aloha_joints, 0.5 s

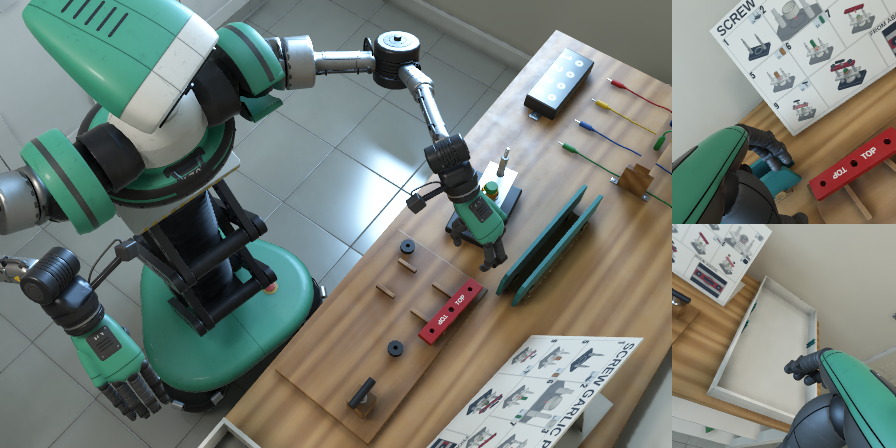R joints 8 116 29 115 104 -72 37, 457 -299 1168, 0 0 -100, 100 0 0, 96, tips 15 -12 123, 21 106 124, 4 106 125, -13 107 122, -28 104 102. L joints 88 61 -63 96 64 -76 38, 606 306 1024, 2 -2 -100, -100 -9 -2, 53, tips 15 -13 124, 24 -81 125, 7 -81 125, -10 -40 66, -21 -39 60. Torso joints 222. Base. Camera 935 -289 2223, -39 32 -86, 65 76 -2
[1.530, 1.060, -1.102, 1.672, 1.119, -1.333, 0.660, 0.55, 0.015, -0.013, 0.124, 0.024, -0.081, 0.125, 0.007, -0.081, 0.125, -0.010, -0.040, 0.066, -0.021, -0.039, 0.060, 0.146, 2.021, 0.505, 2.001, 1.823, -1.254, 0.639, 1.00, 0.015, -0.012, 0.123, 0.021, 0.106, 0.124, 0.004, 0.106, 0.125, -0.013, 0.107, 0.122, -0.028, 0.104, 0.102, 0.222, 0.000, 0.000, 0.000]

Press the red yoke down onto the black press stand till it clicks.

[1.454, 0.855, -1.204, 1.568, 0.929, -1.263, 0.829, 0.55, 0.015, -0.013, 0.124, 0.024, -0.081, 0.125, 0.006, -0.081, 0.125, -0.010, -0.040, 0.066, -0.021, -0.039, 0.060, 0.146, 2.021, 0.505, 2.002, 1.823, -1.254, 0.640, 1.00, 0.015, -0.012, 0.123, 0.021, 0.106, 0.124, 0.004, 0.106, 0.125, -0.013, 0.107, 0.122, -0.028, 0.104, 0.102, 0.222, 0.000, 0.000, 0.000]
